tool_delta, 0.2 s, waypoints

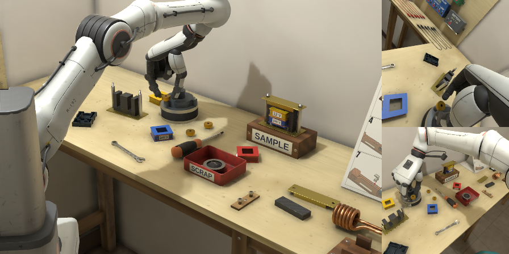R -69 709 1707, 1 100 3, -91 0 42, 17, tips 21 40 176, 22 94 178, 9 62 98, -14 57 89, -31 56 80. Base. Camera 799, 0 43 90, 100 -1 0

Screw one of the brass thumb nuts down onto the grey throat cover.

R501499503499503478499t499500500i500499500m500500503r500500503l501500502 B500500500
